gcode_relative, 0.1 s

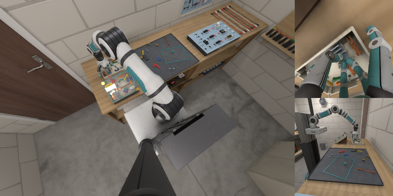R 690 182 44, -2 -2 -100, 100 -2 -2, 10, tips 0 -9 144, 89 -29 145, 8 12 147, -9 12 148, -89 -29 145. Base. Camera -8 160 824, 31 -19 -93, -51 -86 0

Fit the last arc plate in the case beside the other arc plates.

G91 G1 X0.6 Y0.0 Z7.0 A0.0 B0.0 C0.0 S12.7
M100 (thumb) 0.0 -1.1 0.8
